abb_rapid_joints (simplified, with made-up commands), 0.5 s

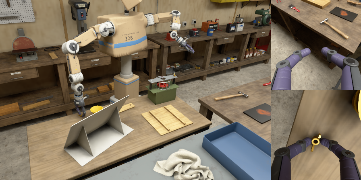R joints 16 82 -83 80 -23 1 86, 122 -603 15, 0 0 -100, 100 4 0, 18, tips 0 -17 146, 0 17 146. L joints 108 73 -126 135 -57 -63 -109, 422 448 319, 75 31 -58, 38 -93 0, 23, tips 0 20 146, 0 -19 146. Torso joints 733. Base. Camera 1235 -1243 924, -58 65 -49, 74 67 1
T_ROB_R: MoveAbsJ [16.2,82.3,-82.7,80.3,-23.3,1.5,86.0], v10, fine, tool0;
T_ROB_R: g_MoveTo 17.8;
T_ROB_R: Set_thumb [0.0,-17.3,145.7];
T_ROB_R: Set_index [0.0,17.1,146.2];
T_ROB_L: MoveAbsJ [108.0,72.7,-125.6,134.9,-57.5,-62.5,-109.0], v10, fine, tool0;
T_ROB_L: g_MoveTo 22.9;
T_ROB_L: Set_thumb [0.0,20.1,146.1];
T_ROB_L: Set_index [0.0,-19.3,146.4];
Set_torso [732.7];
Set_base [0.0,0.0,0.0];

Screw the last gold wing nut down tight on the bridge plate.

T_ROB_R: MoveAbsJ [16.4,83.4,-82.5,81.6,-23.9,1.3,85.2], v20, fine, tool0;
T_ROB_R: g_MoveTo 0.0;
T_ROB_R: Set_thumb [0.0,-6.3,141.7];
T_ROB_R: Set_index [0.0,1.1,140.2];
T_ROB_L: g_MoveTo 23.3;
T_ROB_L: Set_thumb [0.0,20.4,146.7];
T_ROB_L: Set_index [0.0,-20.0,147.1];
